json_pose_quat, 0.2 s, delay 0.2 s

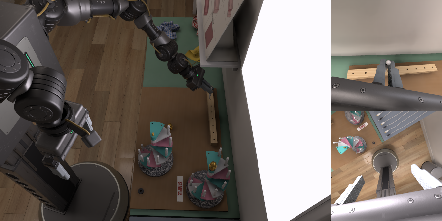R 369 -118 575, 0 0 -100, 0 -100 0, 110. L 608 515 134, 79 0 -62, 0 -100 -1, 8. Base. Camera 651 -323 1140, -17 54 -82, 96 29 -1
{"right": {"position": [0.369, -0.118, 0.575], "rotation": [0.000, 1.000, 0.000, 0.000], "gripper": 0.110}, "left": {"position": [0.608, 0.515, 0.134], "rotation": [0.001, -0.899, 0.003, -0.438], "gripper": 0.008}, "base": [0.000, 0.000, 0.000]}

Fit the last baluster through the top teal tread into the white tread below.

{"left": {"position": [0.572, 0.441, 0.180], "rotation": [-0.086, -0.883, 0.174, -0.428], "gripper": 0.000}}
